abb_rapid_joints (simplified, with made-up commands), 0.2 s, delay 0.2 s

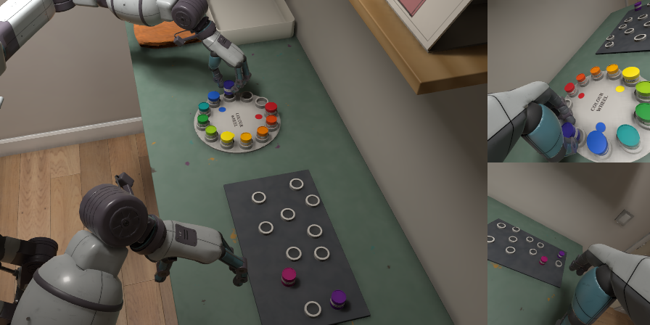R joints 99 60 -34 123 -115 100 -135, 681 -306 227, 0 0 -100, 100 0 0, 119, tips 21 -14 152, 30 130 154, 6 130 155. L joints 116 76 -79 103 82 -56 9, 761 435 64, 0 0 -100, -94 34 0, 23, tips 21 -35 153, 33 -78 154, 9 -79 154. Torso joints 281. Base. Camera 732 -805 1088, 4 67 -74, 100 -6 0
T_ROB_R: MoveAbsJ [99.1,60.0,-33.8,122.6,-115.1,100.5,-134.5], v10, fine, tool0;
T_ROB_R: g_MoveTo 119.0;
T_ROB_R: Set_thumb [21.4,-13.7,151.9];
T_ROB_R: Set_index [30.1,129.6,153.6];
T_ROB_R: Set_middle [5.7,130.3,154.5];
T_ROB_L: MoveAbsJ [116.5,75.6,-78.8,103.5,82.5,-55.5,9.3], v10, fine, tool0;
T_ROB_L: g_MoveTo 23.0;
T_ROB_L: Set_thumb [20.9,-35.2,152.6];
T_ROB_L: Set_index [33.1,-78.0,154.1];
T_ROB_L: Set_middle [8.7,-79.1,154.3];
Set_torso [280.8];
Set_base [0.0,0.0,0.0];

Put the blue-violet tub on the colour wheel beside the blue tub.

T_ROB_R: Set_thumb [21.2,-13.5,151.9];
T_ROB_R: Set_index [30.2,129.6,153.9];
T_ROB_L: MoveAbsJ [115.9,75.5,-78.9,103.6,81.8,-54.9,9.7], v20, fine, tool0;
T_ROB_L: g_MoveTo 7.8;
T_ROB_L: Set_thumb [21.1,-50.2,148.6];
T_ROB_L: Set_index [32.1,-71.0,152.1];
T_ROB_L: Set_middle [8.3,-71.6,151.4];
Set_base [-0.2,0.1,0.0];
